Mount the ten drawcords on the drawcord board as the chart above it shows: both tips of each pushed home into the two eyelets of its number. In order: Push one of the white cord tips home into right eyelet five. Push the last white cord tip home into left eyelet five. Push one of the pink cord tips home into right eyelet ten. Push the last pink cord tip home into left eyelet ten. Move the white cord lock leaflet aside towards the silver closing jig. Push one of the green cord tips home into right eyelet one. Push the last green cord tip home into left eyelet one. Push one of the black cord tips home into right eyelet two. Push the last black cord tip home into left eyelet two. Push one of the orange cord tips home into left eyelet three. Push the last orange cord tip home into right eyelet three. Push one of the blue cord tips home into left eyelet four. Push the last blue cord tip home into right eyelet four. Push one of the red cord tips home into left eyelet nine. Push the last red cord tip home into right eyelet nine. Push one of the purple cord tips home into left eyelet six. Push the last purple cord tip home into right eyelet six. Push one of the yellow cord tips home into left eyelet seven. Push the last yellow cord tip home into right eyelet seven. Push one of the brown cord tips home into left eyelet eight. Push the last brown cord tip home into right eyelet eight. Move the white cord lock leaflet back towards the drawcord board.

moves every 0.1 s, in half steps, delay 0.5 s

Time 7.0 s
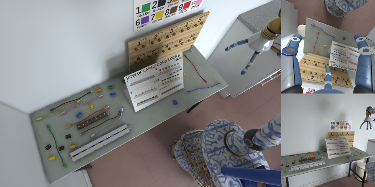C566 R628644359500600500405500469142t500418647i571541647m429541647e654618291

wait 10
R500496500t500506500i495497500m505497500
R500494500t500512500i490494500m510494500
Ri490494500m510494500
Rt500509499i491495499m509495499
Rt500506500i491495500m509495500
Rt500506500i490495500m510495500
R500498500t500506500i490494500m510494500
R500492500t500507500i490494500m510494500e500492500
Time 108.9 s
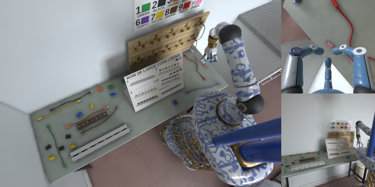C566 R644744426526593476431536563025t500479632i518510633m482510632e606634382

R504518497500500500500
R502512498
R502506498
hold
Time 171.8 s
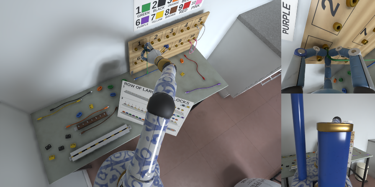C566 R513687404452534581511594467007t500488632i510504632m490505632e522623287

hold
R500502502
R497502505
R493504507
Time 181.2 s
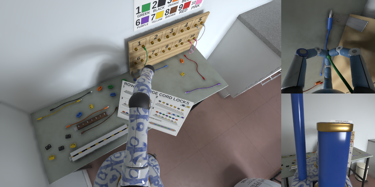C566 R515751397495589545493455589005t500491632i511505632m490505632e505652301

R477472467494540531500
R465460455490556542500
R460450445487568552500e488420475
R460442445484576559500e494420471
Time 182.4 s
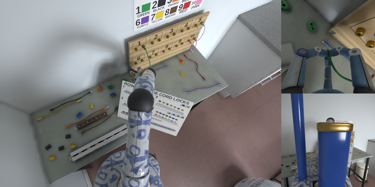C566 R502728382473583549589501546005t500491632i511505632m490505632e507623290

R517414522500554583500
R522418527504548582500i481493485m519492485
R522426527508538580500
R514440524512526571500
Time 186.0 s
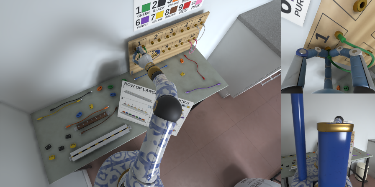C566 R500687400452518586508598485006t500491631i510507631m490506632e527621285

R503500493t500496500i502501500m498502500
R505498491t500490501i507505500m493504500
R508498489t500485502i514508500m488507501
R512498482t500485502m489506501
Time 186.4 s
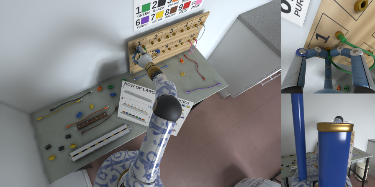C566 R500687401452517586508598485009t500491631i512507632m489507632e527621285

R516500473i507504501m492504501
R519494467
R523486466
R526472468i499499500
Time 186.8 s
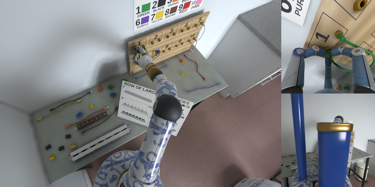C566 R501686399452517586508598485024t500481632i518511632m483510632e527621284

R526462472
R521464481
R512474488
R507486495
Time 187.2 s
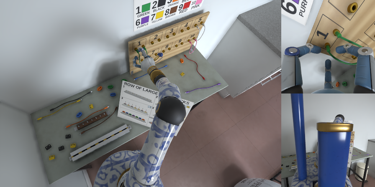C566 R505685392453517586508598485042t500471633i525515633m476514633e529617280

hold
hold
hold
R493490497495500497500t500496501i504503502m495503502
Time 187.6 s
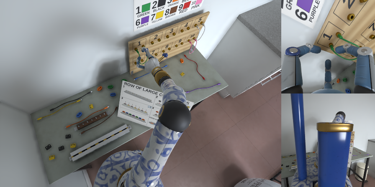C566 R509678388452517586508598485041t500471633i525514633m476514633e530611275

R487480494491500493500t500493505i509505508m490506508
R474466488482500488500t500486513i513507513m487508513
R463458481473498484500t500483512i513507510m487507510
R448466473467498479500t500481508i516509507m485509507
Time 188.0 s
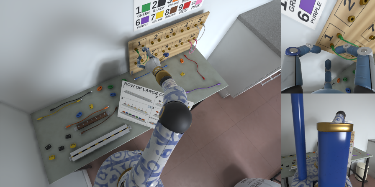C566 R510678388452517586508598485041t500471633i525514633m476514633e530611275

R439488469464498475500t500483502i516510502m484509502
R428522466466498473500t500483500i518510501m482510501
R421552461466498475500t500480499i517510500m483510500
R417572460466498477500t500479500i517510500m483510500
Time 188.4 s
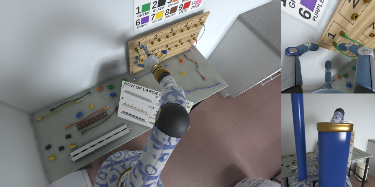C566 R505672385453531583516595473070t500458644i537521644m463522644e524602269

R413578458468496476500t500484501i514509500m486508500
R413584456466496477500
R413584456466496477500t500494499i504502500
R413584458466496477500t500497499
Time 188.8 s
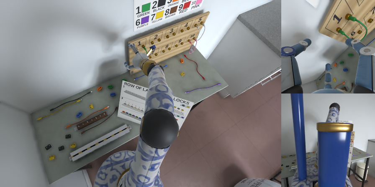C566 R490676377460558571533581452114t500436647i557532647m443533647e512596264

R413584458466496475500t500499499
R413584458466496477500
R413584458466496477500
R413584458466496477500
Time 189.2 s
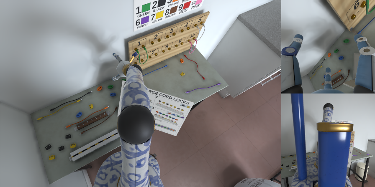C566 R472694368470578554546562437142t500419647i571541647m429541647e496597267

R413584458467494479500
R413584458467494479500
R415582460469494480500
R422576463471496482500
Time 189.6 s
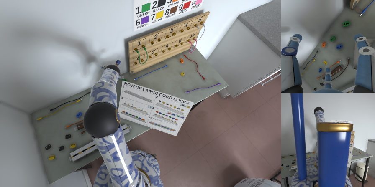C566 R455712359482593533557537427142t500418647i571541647m429541647e473607271

R433566467474496486500
R452546477482496490500
R472528486489498496500
R487512492
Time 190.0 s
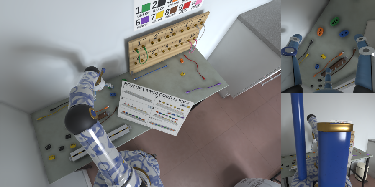C566 R437730349497600509564509424142t500418647i571541647m429541647e454625275

R496504499498500500500
R500500500
hold
R500500500
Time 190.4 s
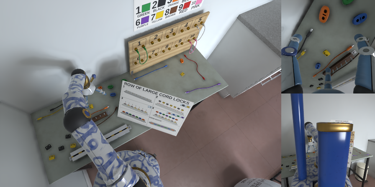C566 R426740343505600495566493425142t500418647i571541647m429541647e448641278

R500508502
R499518506
R497528510500502502500
R497536510
R497534507500502500500
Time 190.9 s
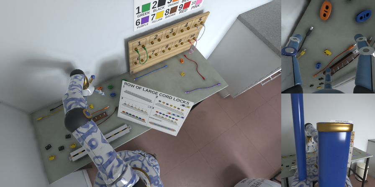C566 R426741343505600494566492425142t500418647i571541647m429541647e448642279

R498528502
R500522502
R500520502
R500516500
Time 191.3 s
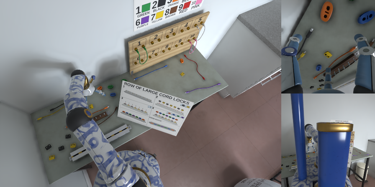C566 R425745345505600494565492425142t500418647i571541647m429541647e448647281

R500510500
hold
hold
hold
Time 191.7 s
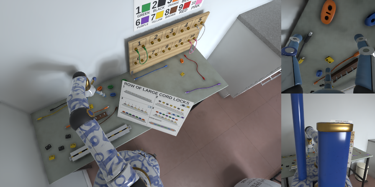C566 R425751345505600494565492424142t500418647i571541647m429541647e448652282

Rt500499500
hold
R503498493
R508500487
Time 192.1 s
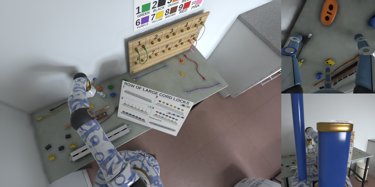C566 R425753345505600494565492424142t500418647i571541647m429541647e448652282

R511500480
R513500478t500501500
R514498474500500500500
R514500474
R513500480
R508498487
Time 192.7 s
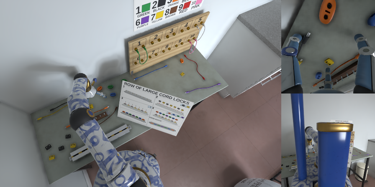C566 R426753344505600494565492424142t500417646i571541647m429541647e448649281

R503490492
R500476498
R502456498
R507440493t500503500i497499500m502499500
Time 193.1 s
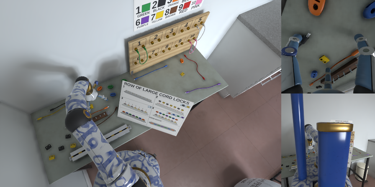C566 R429753339505600494565493424142t500418646i571541647m429541647e447643278

R508438489t500509500i493496500m507496500
R508450487t500512500i490494500m510495500
R503472492t500511500i491494500m509495500
Rt500508500i491495499m509495499
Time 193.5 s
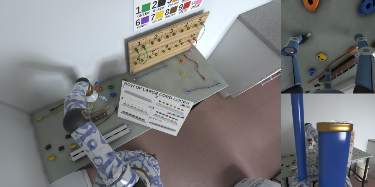C566 R430750337505600494565493424142t500418646i571541647m429541647e447639277

R500500500t500506500i491495500m509495500
Rt500505500i490495500m509495500
Rt500505500i490494500m510494500
Rt500506500i490494500m509494500
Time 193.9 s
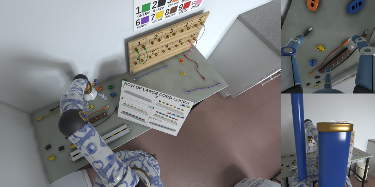C566 R431738335505600495565493424128t500428647i563536647m437536647e448630273

Rt500507500i490494500m509495500
Rt500508500i490494499m510494500
Rt500508500i490494495m510494496
Rt500509500i490494491m510494492
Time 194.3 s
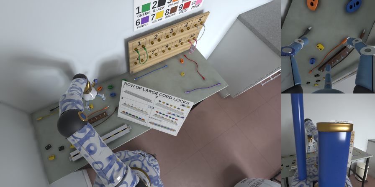C566 R431738335505600494565492424107t500436647i552530647m448530647e448631273

Rt500509500i489494487m510494488
Rt500510497i490494490m510494489
Rt500511492i490494494m510494493
Rt500512488i491495498m510495496
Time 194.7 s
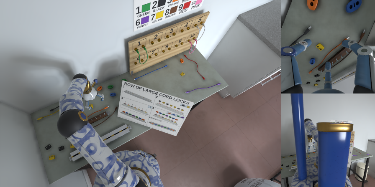C566 R431738335505600494565492424084t500445647i540523646m459524647e448631273

Rt500512489i495497500m508495499
Rt500510493i495498500m505497500
Rt500508497i497498500m504498500
Rt500506499m502499500
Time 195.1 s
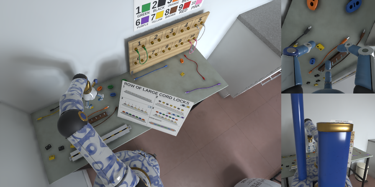C566 R431738335505600494565492424056t500456645i527516634m472516635e448631273

Rt500505500
Rt500505500
Rt500503499i499500499m501499499
Rt500504498i495497497m505497497
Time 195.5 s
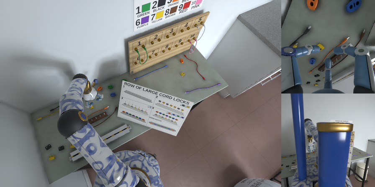C566 R431738335505600494565492424034t500471633i520512633m480511633e448631273

Rt500500499i499500500m501500500
Rt500503499i496498498m504498498
Rt500500501i502501501m498502501
Ri502501501m498501501
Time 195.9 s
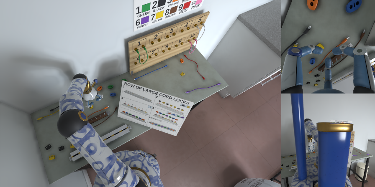C566 R431738335505600494565492424027t500477633i518510633m482510633e448631273

hold
hold
hold
hold
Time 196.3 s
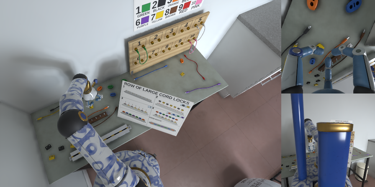C566 R431738335505600494565492424021t500479631i515509631m485509631e448631273

hold
hold
hold
hold
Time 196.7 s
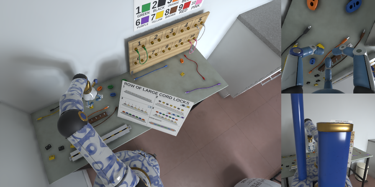C566 R431738335505600494565492424024t500479632i517510632m483510632e448631273

hold
hold
R500492500500490502500t500499500i502501500m498501500
R500484500498478502500
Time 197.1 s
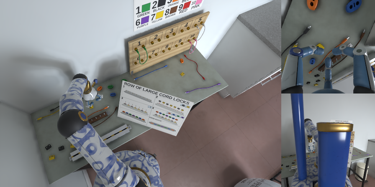C566 R431738335505600494565492424025t500479632i517510632m483510632e448631273

R500472500498458502500
R500460500498438502500
R500448500497420505500
R500442500495410505500
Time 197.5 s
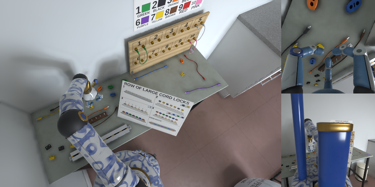C566 R431738335505600494565492425025t500479632i517510632m483510632e448630273

R500440500495406505500
R500440498495404505500
R500440498495406505500
R500440500495406505500
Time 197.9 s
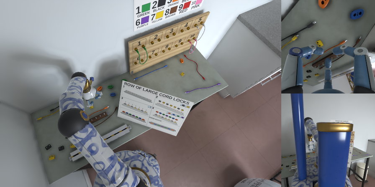C566 R431731335505600495588493453028t500478632i519511632m481511632e452624273

R500440500495406505500
R500440500495404505500
R500440500495404505500
R500442498495406505500
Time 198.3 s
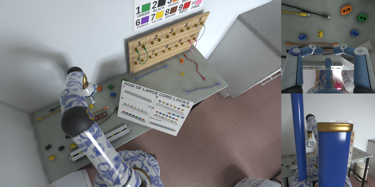C566 R431719335505600494598497520028t500478632i519511632m481511632e458617272

R498450500495406505500
R496464503495404505500
R495488507495404505500
R494510511497406505500
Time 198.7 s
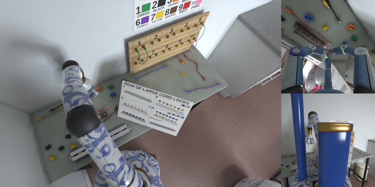C566 R431706335505600495562501579028t500478632i519511632m481511632e465612272

R492528513497406505500
R492540513497406505500
R490546514497404507500
R490546516497404507500
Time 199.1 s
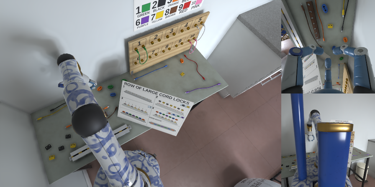C566 R430697335504600495496505600028t500478632i519511632m481511632e469610273

R490544516499404506500
R490546516499406504500
R490546516499406504500
R490546516501404504500
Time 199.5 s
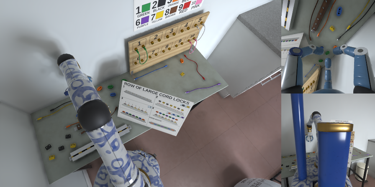C566 R428703337504600495433507574028t500478632i519511632m481511632e470615278

R492546515501404504500
R490544514501406504500
R490546516499406504500
R490546516501404504500
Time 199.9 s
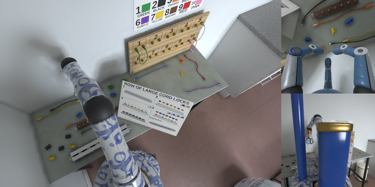C566 R426713341503600496401504513028t500478632i519511632m481511632e471623284

R492546515500404502500
R492544515500404502500
R490546514500406502500
R490544514503408504500
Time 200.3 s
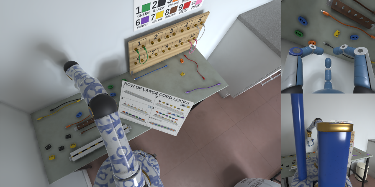C566 R424723344502600498416500446028t500478632i519511632m481511632e472631289

R490540514503414504500
R494534513502426502500
R495526509500446500500
R497516505500468500500
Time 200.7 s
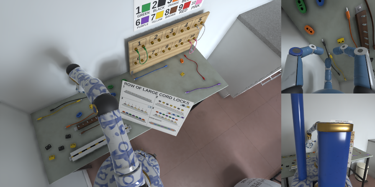C566 R422732347501600498471498404028t500478632i519511632m481511632e472641293

R498506502502484500500
hold
hold
hold
